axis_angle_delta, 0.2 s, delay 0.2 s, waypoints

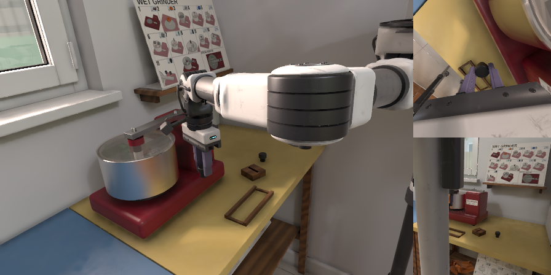R 678 32 142, 1 0 -100, 78 -63 1, 28. Base. Camera 447 638 498, 31 -87 -38, -95 -30 -8

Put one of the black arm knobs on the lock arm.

position: 2.0 -2.9 4.3; rotation: 0.00 0.00 1.00 11.2; gripper: 1.7
base: 0.0 0.0 0.0
